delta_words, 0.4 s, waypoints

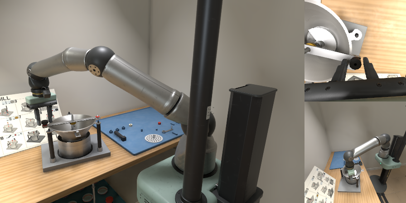R -472 364 855, 0 100 0, -67 0 -75, 37. Base. Camera 567, 1 29 96, 100 -2 0

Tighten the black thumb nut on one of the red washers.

R down 1 close 37
